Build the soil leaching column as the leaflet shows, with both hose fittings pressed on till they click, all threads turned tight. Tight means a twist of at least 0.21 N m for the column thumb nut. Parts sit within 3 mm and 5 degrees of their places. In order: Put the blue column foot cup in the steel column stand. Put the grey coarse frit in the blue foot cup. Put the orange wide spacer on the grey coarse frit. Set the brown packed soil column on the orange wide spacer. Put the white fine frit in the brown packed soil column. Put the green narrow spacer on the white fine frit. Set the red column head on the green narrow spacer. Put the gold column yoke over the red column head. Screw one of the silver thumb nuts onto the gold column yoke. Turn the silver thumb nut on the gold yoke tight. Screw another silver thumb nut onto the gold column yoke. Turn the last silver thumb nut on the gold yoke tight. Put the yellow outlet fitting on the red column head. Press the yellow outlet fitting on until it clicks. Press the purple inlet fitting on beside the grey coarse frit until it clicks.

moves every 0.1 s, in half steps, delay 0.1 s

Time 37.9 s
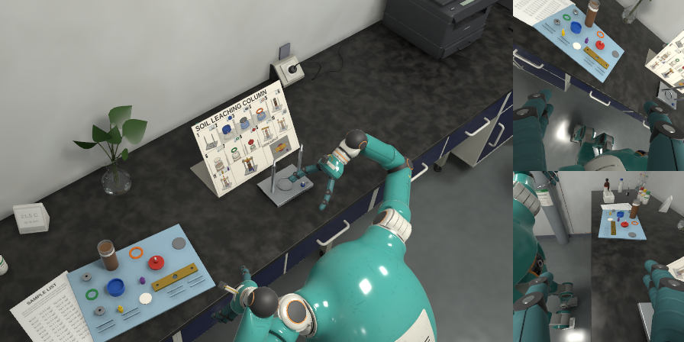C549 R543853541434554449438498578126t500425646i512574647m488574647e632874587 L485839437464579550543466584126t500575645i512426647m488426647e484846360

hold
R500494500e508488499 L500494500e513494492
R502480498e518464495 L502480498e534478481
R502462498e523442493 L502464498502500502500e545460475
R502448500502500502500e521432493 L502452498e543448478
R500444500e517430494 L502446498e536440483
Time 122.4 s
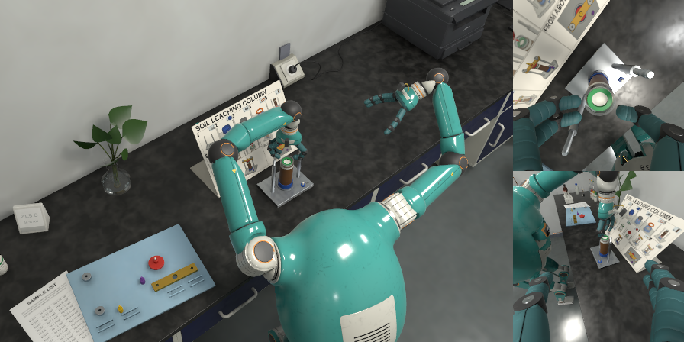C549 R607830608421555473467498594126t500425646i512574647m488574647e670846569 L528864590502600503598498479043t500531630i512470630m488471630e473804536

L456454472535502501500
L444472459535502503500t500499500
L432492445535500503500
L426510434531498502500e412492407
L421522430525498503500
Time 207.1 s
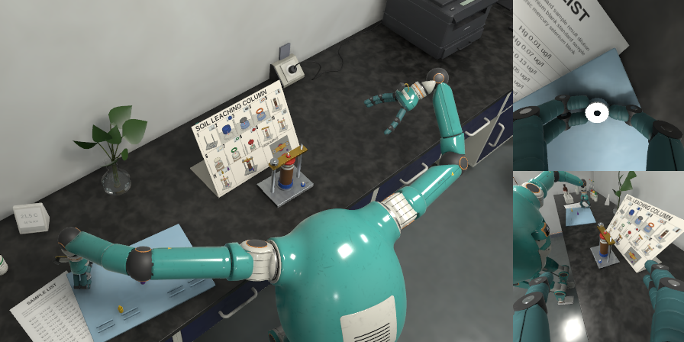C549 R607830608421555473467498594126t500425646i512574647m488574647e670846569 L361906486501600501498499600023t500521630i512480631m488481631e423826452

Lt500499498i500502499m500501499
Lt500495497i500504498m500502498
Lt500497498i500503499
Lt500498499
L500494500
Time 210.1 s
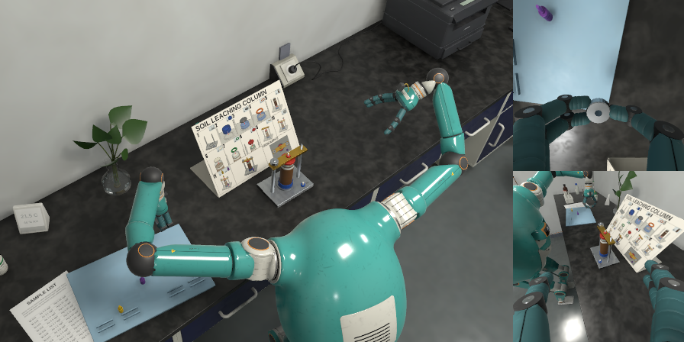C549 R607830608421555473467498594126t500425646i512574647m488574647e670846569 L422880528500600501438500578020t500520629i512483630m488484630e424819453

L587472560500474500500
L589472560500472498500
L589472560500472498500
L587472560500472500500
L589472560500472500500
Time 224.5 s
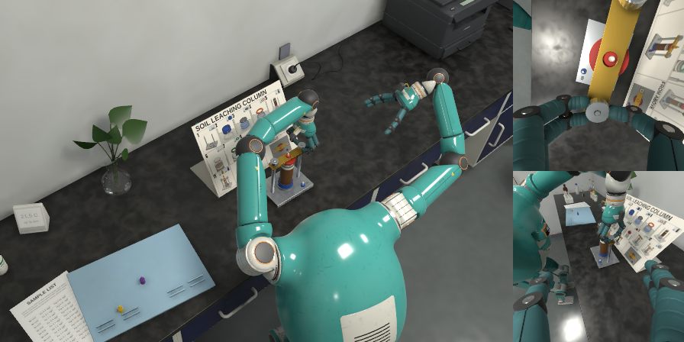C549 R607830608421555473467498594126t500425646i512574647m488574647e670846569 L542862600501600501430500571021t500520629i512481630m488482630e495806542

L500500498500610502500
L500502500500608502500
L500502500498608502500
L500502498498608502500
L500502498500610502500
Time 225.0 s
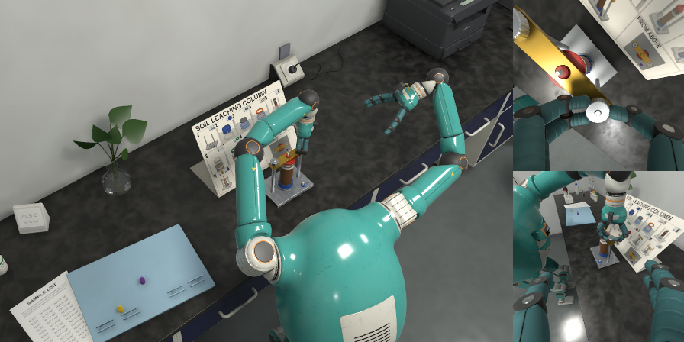C549 R607830608421555473467498594126t500425646i512574647m488574647e670846569 L542862600500600501523499597021t500521629i512482630m488483630e494809543

L500502500500608500500
L500502500498608502500
L500502498498610502500
L500502498500610502500
L500502500500610500500
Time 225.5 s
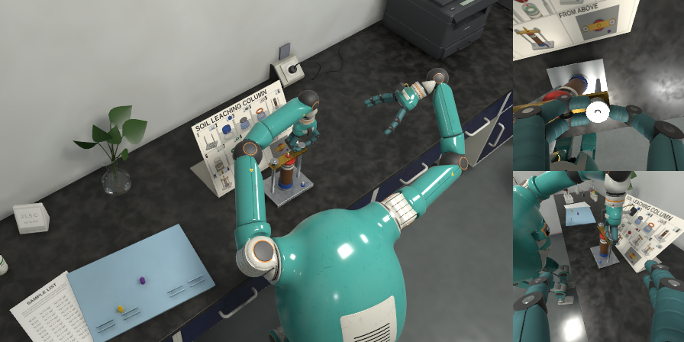C549 R607830608421555473467498594126t500425646i512574647m488574647e670846569 L542862600501600501597499522021t500520629i512482630m488483630e492813544

L500502500498608500500
L500502500498608502500
L502502498500610502500
L502502498500610502500
L500502498498608502500
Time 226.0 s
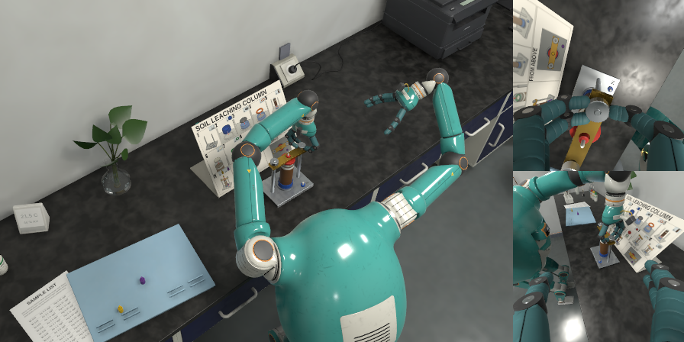C549 R607830608421555473467498594126t500425646i512574647m488574647e670846569 L542862600501600501577500437020t500520629i512482631m488483630e491815545

L502502498498608502500
L502502500498610500500
L502502498498610500500
L502502498500608502500
L502502498500582502500
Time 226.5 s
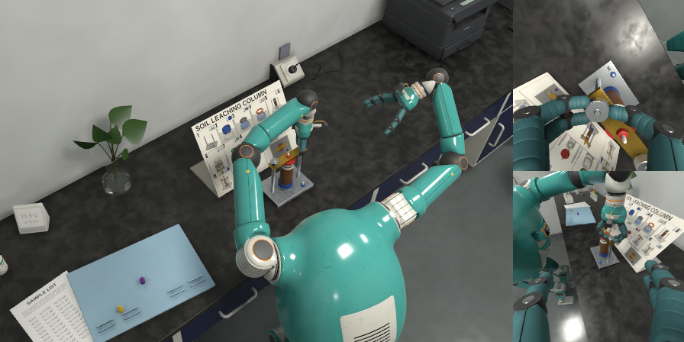C549 R607830608421555473467498594126t500425646i512574647m488574647e670846569 L541862600501600500488501401020t500520629i512481631m488483631e491818546

L502502498500538500500
hold
hold
L500500500
hold
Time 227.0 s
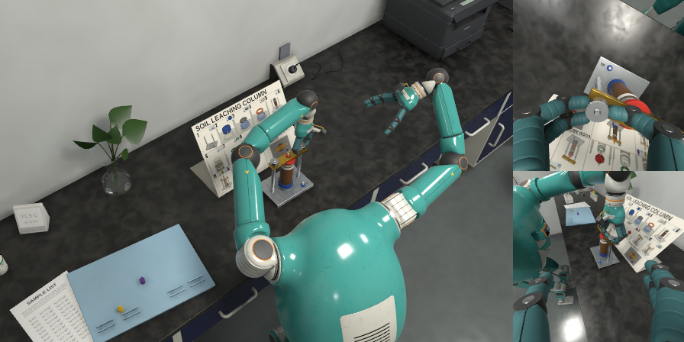C549 R607830608421555473467498594126t500425646i512574647m488574647e670846569 L541862600501600501452501412020t500520629i512481631m488483631e491818546

hold
hold
L502502498500498500500t500496498m500503498
L503502495500496500500t500498499i500502499m500501499
L503502495500486500500t500501500i500499500m500499500
L504502497500472500500t500502500i500498500m500498500
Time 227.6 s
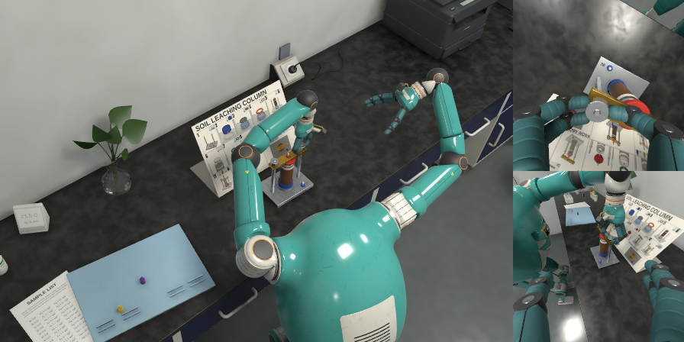C549 R607830608421555473467498594126t500425646i512574647m488574647e670846569 L541862600501600501455501411021t500520629i512481631m488482631e491818546

L504502497500448500500t500504500i500497500m500498500
L502502500500422498500t500504500i500496500m500497500
L500500500500406498500t500503500m500498500
L500500500500398498500m500499500
L500500500502396500500m500498500
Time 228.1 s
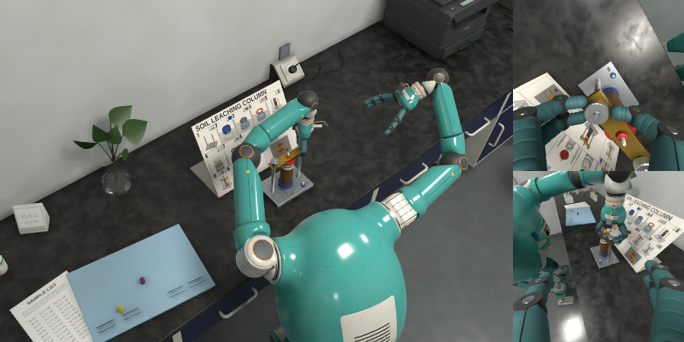C549 R607830608421555473467498594126t500425646i512574647m488574647e670846569 L542863600501600500507500400029t500524629i512477631m488478631e491818546

L500500500502394500500
L500498502502394498500
L500498502500394498500
L500500502500396498500
L500500500502396498500
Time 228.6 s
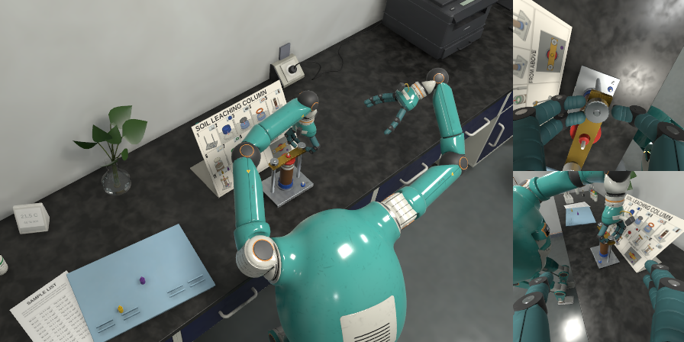C549 R607830608421555473467498594126t500425646i512574647m488574647e670846569 L542863600501600501592499460032t500525629i512476631m488476631e492816545

L500500500502396498500
L500500502500394498500e504486497
L500500502500394500500
L500498502500394500500
L500502500500396498500
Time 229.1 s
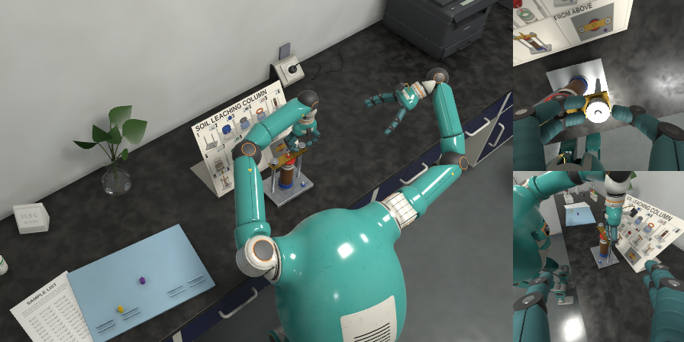C549 R607830608421555473467498594126t500425646i512574647m488574647e670846569 L542862600501600501589499545032t500525629i512476631m488476631e492813544

L498500500502396498500
L498500500502394500500
L498500500502396498500
L500500500502394498500
L498500500500394498500
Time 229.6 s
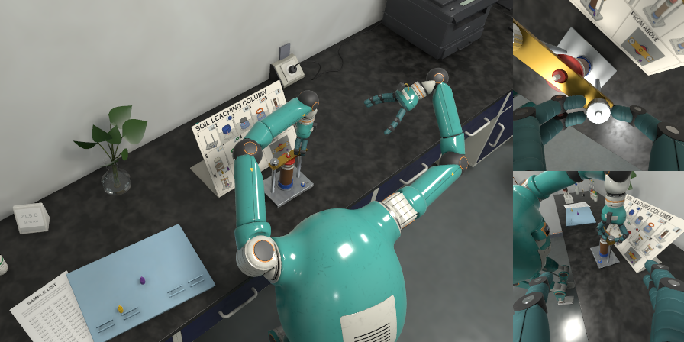C549 R607830608421555473467498594126t500425646i512574647m488574647e670846569 L542863600501600502504498600032t500525629i512476631m488476631e492811544

L500500500500396498500e507482493
L498500500500396498500
L498498500500396498500
L500498500502396498500
L500500498502394500500
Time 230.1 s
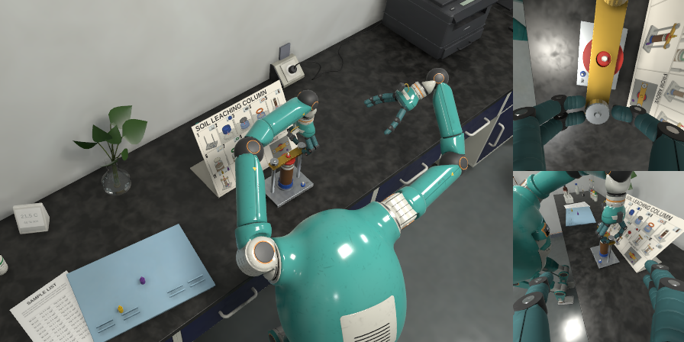C549 R607830608421555473467498594126t500425646i512574647m488574647e670846569 L542863600501600501419500559032t500525629i512476631m488476631e494807542

L500500498500394498500
L500500498500394498500
L500500500500398498500
L500498500502408498500
L500500500502418500500
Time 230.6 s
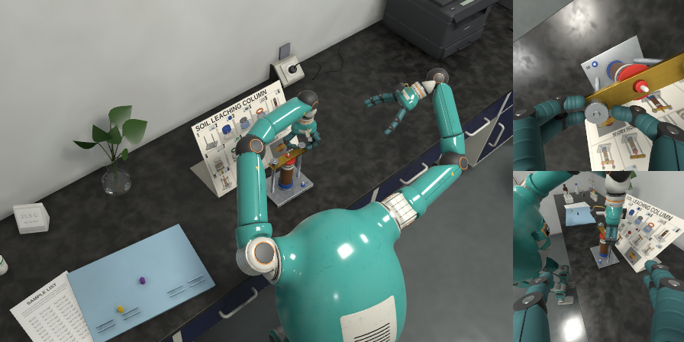C549 R607830608421555473467498594126t500425646i512574647m488574647e670846569 L542863600501600500403501476032t500525629i512476631m488476631e495804541

L500500498500434500500e515476490
L500500500500462498500
hold
hold
hold
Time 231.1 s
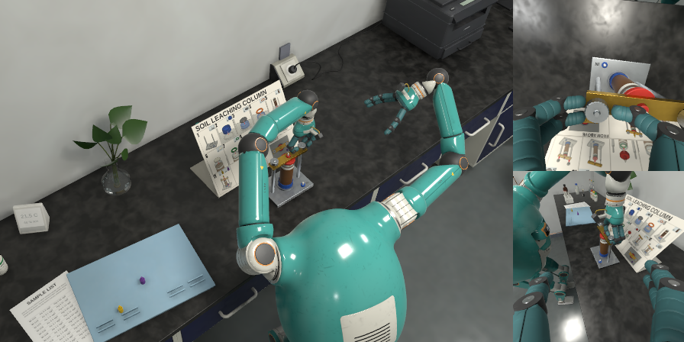C549 R607830608421555473467498594126t500425646i512574647m488574647e670846569 L542863600501600500425501433032t500525629i512476631m488476631e497800540

L502498500500504502500t500494501i500505500m500505500
L502498500500506502500
L502500500500506500500i500505500m500505500
L500502500500512500500t500497500i500505500m500506500
L500502500500528500500t500503500i500505500m500500499
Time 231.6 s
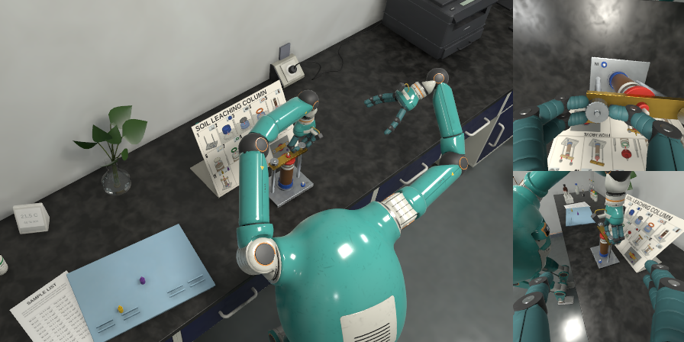C549 R607830608421555473467498594126t500425646i512574647m488574647e670846569 L542863600501600501423501436023t500520630i512480631m488480631e497800540

L500502500498550500500t500502499i500501499m500501499
L500502500498576502500t500499498i500502499m500503498
L500500500500598502500t500495497i500503498m500505498
L500500500500608502500i500504498m500505498
L500500502498608502500i500503498m500504499
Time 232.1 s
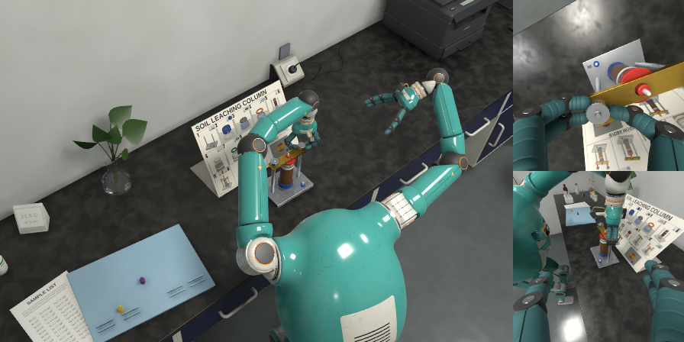C549 R607830608421555473467498594126t500425646i512574647m488574647e670846569 L542863600500600501401501487022t500521629i512482631m488482630e496803541

L500500502498608502500i500503498m500504498
L500500502498610502500t500495497i500504498
L502500502500608500500
L502500502500610500500t500494497i500505498m500506498
L504500501498610502500t500494498
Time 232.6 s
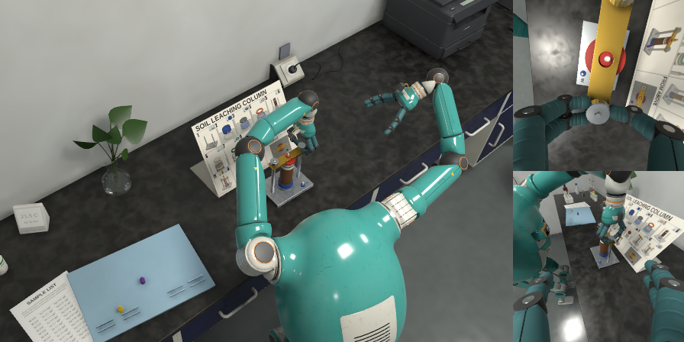C549 R607830608421555473467498594126t500425646i512574647m488574647e670846569 L542863600501600501444500583021t500521629i512483630m488482630e493808543

L504500499498610502500
L504500499500608502500
L504500499500608502500
L506500499500610502500
L506500497498610502500
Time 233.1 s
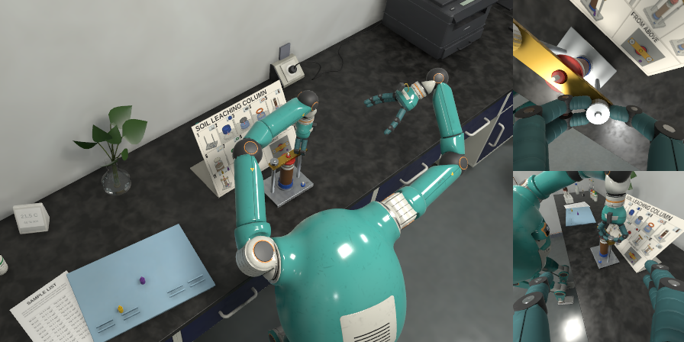C549 R607830608421555473467498594126t500425646i512574647m488574647e670846569 L542863600501600502541498591021t500521629i512483630m488482630e493811544

L506500497498610502500
L506500497498610502500
L505500495500610502500
L503500495500610502500
L503500495498610502500
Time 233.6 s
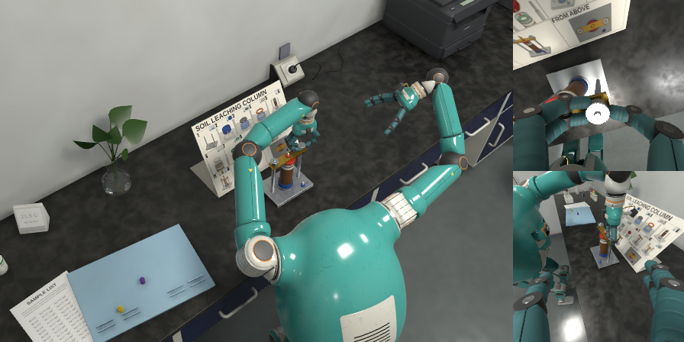C549 R607830608421555473467498594126t500425646i512574647m488574647e670846569 L542863600501600502597499523021t500520629i512483630m488482630e492814545

L503502495498610502500
L503502495498610502500
L501500496498610502500
L501500496498610500500
L501502496498610500500
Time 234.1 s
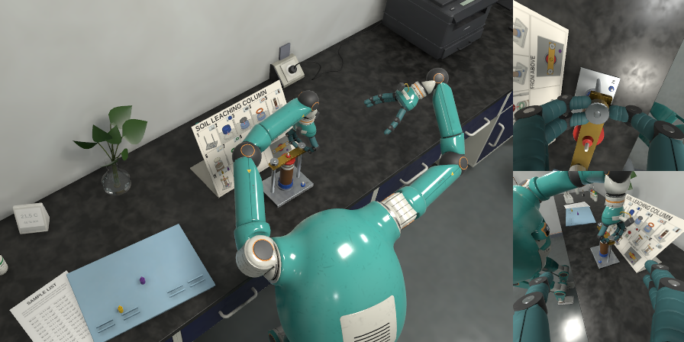C549 R607830608421555473467498594126t500425646i512574647m488574647e670846569 L542863600501600501570500429021t500520629i512483630m488482630e492816545

L501502496500610502500
L501502496500610502500
L499502496498610502500
L500502498498602502500
L500502498500566500500
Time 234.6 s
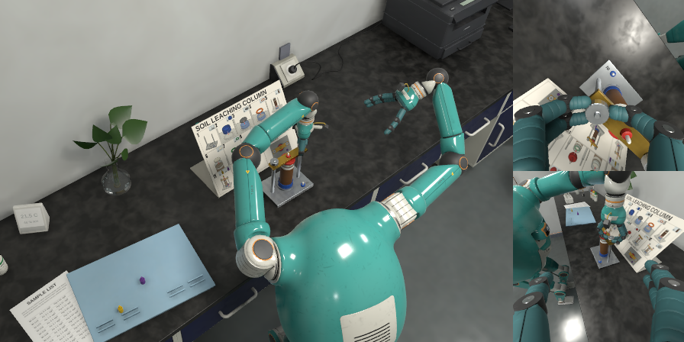C549 R607830608421555473467498594126t500425646i512574647m488574647e670846569 L542863600501600501467501405021t500520629i512483630m488482630e492819546

L502500498500524500500
hold
hold
L502500498500496500500t500496498i500504498m500505498
L500500498500494500500t500499500i500501500m500502500
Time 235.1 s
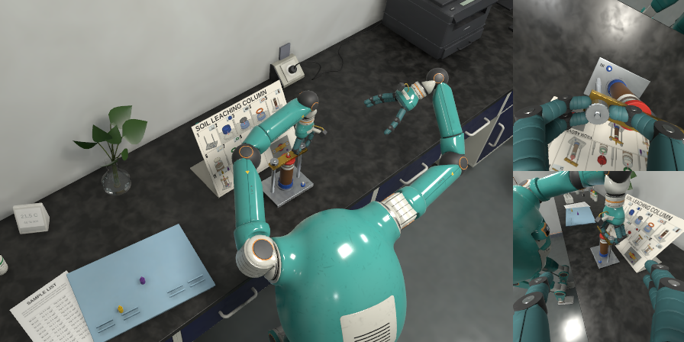C549 R607830608421555473467498594126t500425646i512574647m488574647e670846569 L542863600501600501450501413021t500520629i512483630m488482630e492819546

L502500498500486500500t500501500i500499500m500499500
L502502498500472500500t500502500i500498500m500498500
L502502498500446500500t500504500i500496500m500497500
L500500500500422498500t500504500i500495500m500497500e500490498
L500500500502406498500
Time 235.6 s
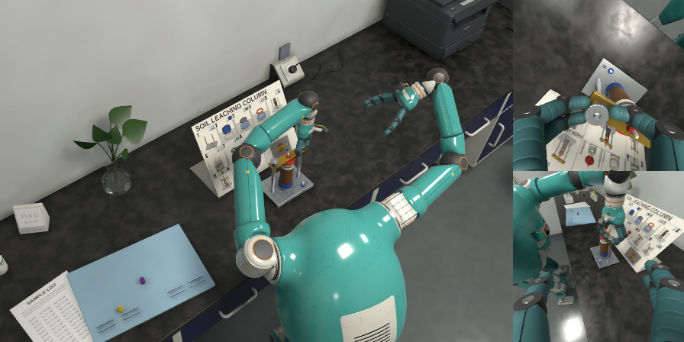C549 R607830608421555473467498594126t500425646i512574647m488574647e670846569 L542863599501600500471501404025t500522629i512481630m488478631e492819546

L500500500502400500500i500498500m500499499
L500498500500396498500i500498500
L500498502500394498500
L500500502502394498500
L500500500502394500500
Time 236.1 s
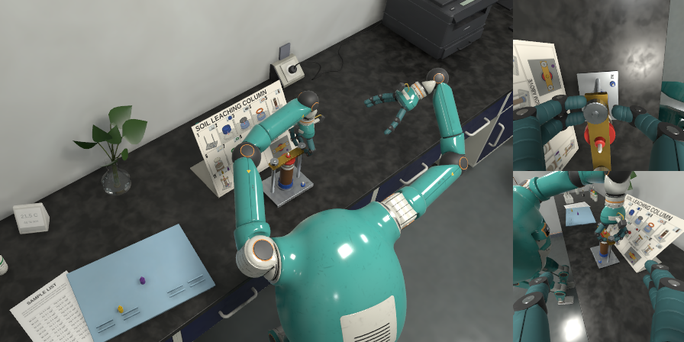C549 R607830608421555473467498594126t500425646i512574647m488574647e670846569 L543863600501600501567499426032t500525629i512477631m488476630e492816545

L500500500500396498500
L500500502502396498500
L500500502502394500500e502486498
L500498502500394498500
L500500502500394498500
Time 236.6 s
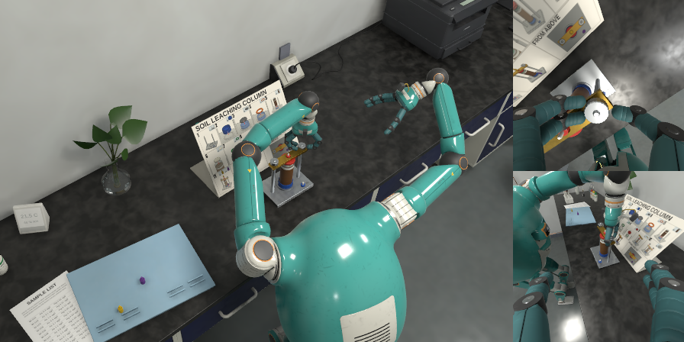C549 R607830608421555473467498594126t500425646i512574647m488574647e670846569 L543863600501600501599499515032t500525629i512476631m488476630e492813545

L498504500500396498500
L498498500502396500500
L498498500502396500500e505482495
L500500500502394498500
L500500500500394498500
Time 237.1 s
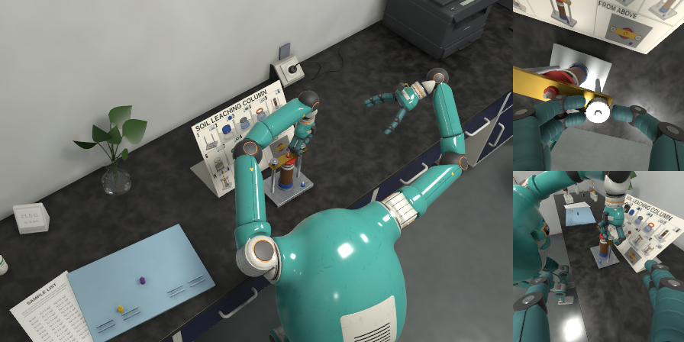C549 R607830608421555473467498594126t500425646i512574647m488574647e670846569 L542863600500600501543498590032t500525629i512476631m488476630e493810544

L500498502500394498500
L498502500502394498500
L498500500502394498500
L498498500500396498500
L500500500500396498500
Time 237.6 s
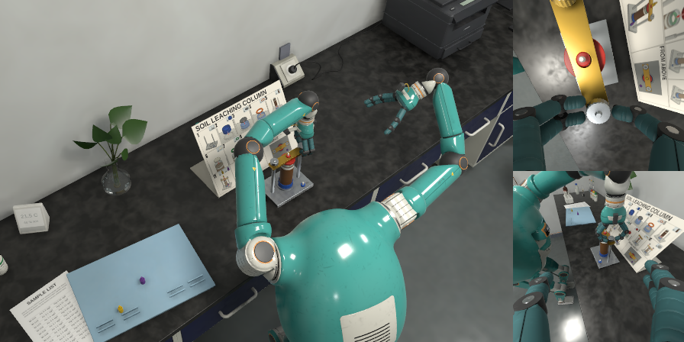C549 R607830608421555473467498594126t500425646i512574647m488574647e670846569 L542863600501600501448499585032t500525629i512476631m488476630e494807543

L500500498502394498500
L500500498502394498500e507478493
L498498498500396498500
L500498500500396498500
L500500500500394498500
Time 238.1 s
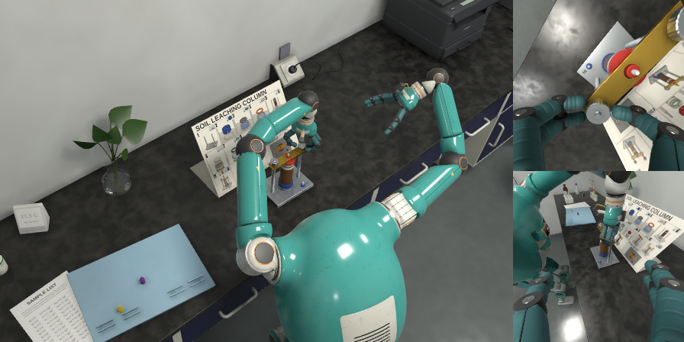C549 R607830608421555473467498594126t500425646i512574647m488574647e670846569 L542863600501600501400501504032t500525629i512476631m488476630e496803541

L500500498500394498500
L500500498502402500500
L500500500502438500500e511484494
L500500500500478500500
hold
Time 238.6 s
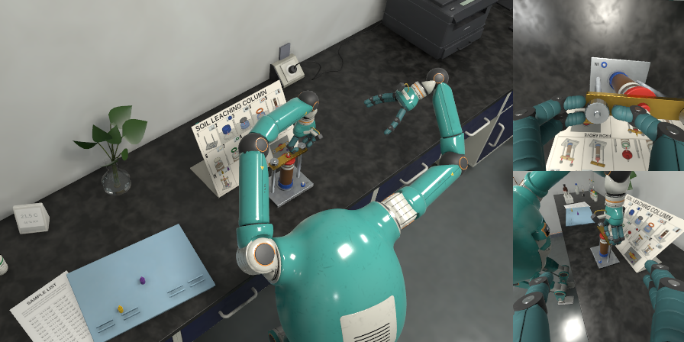C549 R607830608421555473467498594126t500425646i512574647m488574647e670846569 L542863600501600501425501433032t500525629i512476631m488476630e498799539

hold
L500500500500504500500t500495500i500504500m500504500
L500500500500506500500t500494500i500505500m500505500
L500500500500508500500
L500500500500512500500t500497500i500505500m500505500
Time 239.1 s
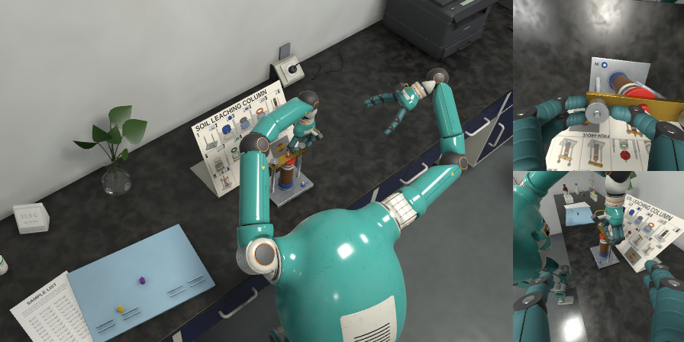C549 R607830608421555473467498594126t500425646i512574647m488574647e670846569 L542863600501600500424501435024t500521629i512479631m488480630e498800539

L500500500500528500500t500503500i500501500m500502500
L498500502500550500500t500500499i500501499
L498500500498578500500t500498498i500502499m500502499
L500500500498598502500t500496498i500503498m500503498
L502500500500606502500t500498499m500502499
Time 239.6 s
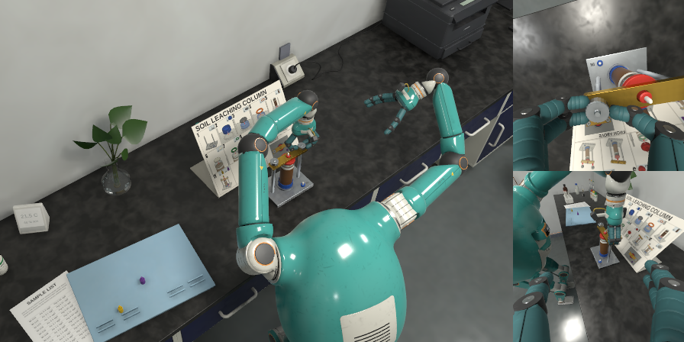C549 R607830608421555473467498594126t500425646i512574647m488574647e670846569 L542863600501600500403501476023t500521629i512481631m488481631e496802541

L502500500500610502500t500498499m500503498
L500500500498610502500t500497499i500503499
L500500500498608502500t500496498m500503498
L500500500500608502500i500504498
L500500500500610502500t500494498i500505499m500505499
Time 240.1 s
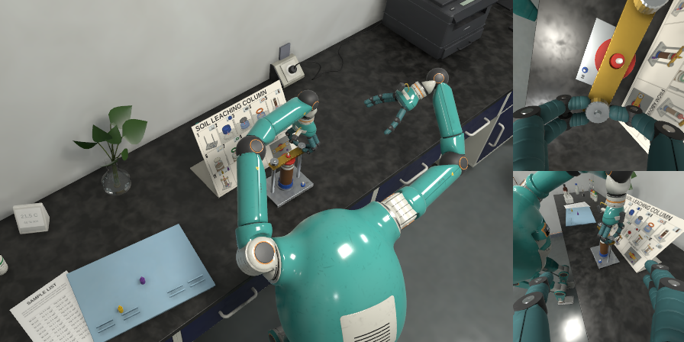C549 R607830608421555473467498594126t500425646i512574647m488574647e670846569 L542863600501600501428500569021t500520628i512482630m488482630e494807542

L502500500500610502500
L502500500498610502500
L500502498498610502500i500505498
L502502500500610502500m500505498
L502502500500608500500
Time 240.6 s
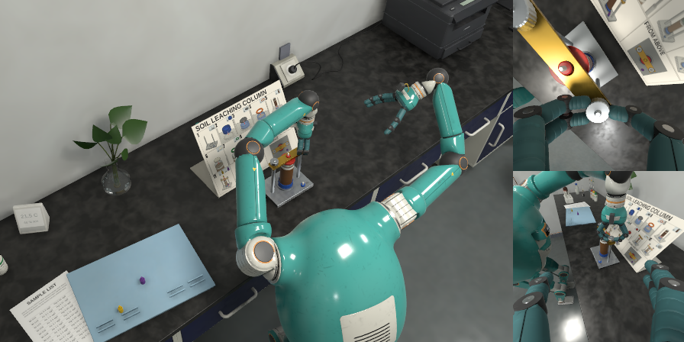C549 R607830608421555473467498594126t500425646i512574647m488574647e670846569 L542863600500600501512499599020t500520629i512482630m488483630e494810543

L502502500500610500500
L502502500500610502500
L502502500498610502500
L502502498498610502500
L502502498500610502500
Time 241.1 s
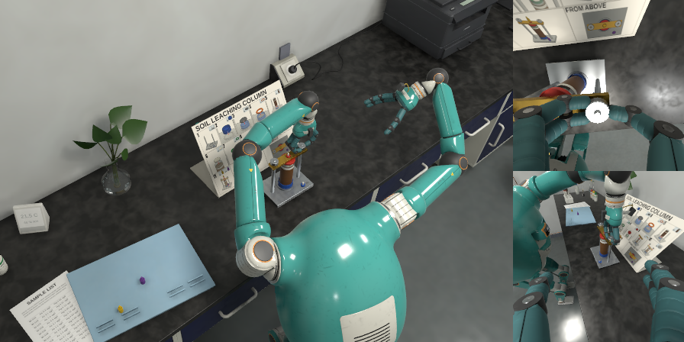C549 R607830608421555473467498594126t500425646i512574647m488574647e670846569 L542863600501600501594499533020t500520629i512482630m488483630e492814545

L502502500500610502500
L502502500498610502500
L502502498498610502500
L502502498498608500500
L502502500500608500500
